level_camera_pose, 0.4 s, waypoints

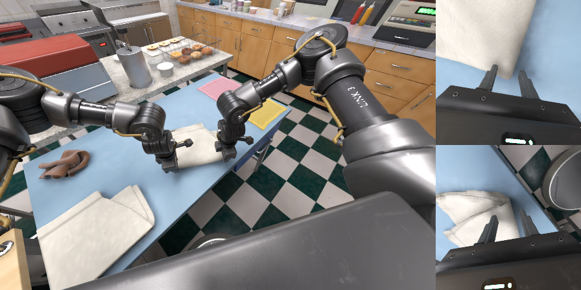R 27 543 373, -8 98 17, 25 19 -95, 46. L -182 544 320, -1 98 19, 24 19 -95, 46. Base. Head -14 52. Camera 1423, 0 78 62, 100 0 0
R507636343492598517525519405046 L455636330499598519524519405046 B500500500 E500500

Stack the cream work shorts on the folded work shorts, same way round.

R507641344492598518525520405046 L455641330498598521524521405046
